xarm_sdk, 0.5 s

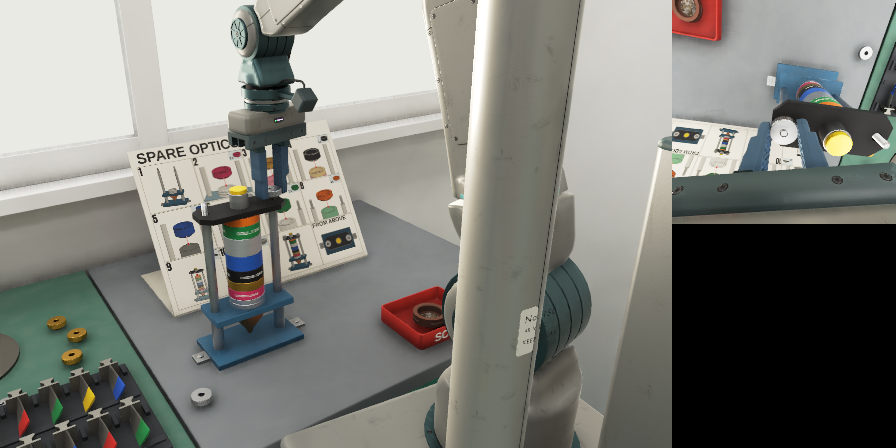R 476 105 253, 1 1 -100, -37 93 0, 27. Camera -319 378 541, 83 -40 -39, -44 -90 -1
arm.set_servo_cartesian([476.4, 104.9, 252.9, 179.9, 0.6, -158.5])
arm.set_gripper_position(208)

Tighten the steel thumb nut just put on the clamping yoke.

arm.set_servo_cartesian([476.4, 105.0, 252.8, 179.9, 0.6, -158.5])
arm.set_gripper_position(301)
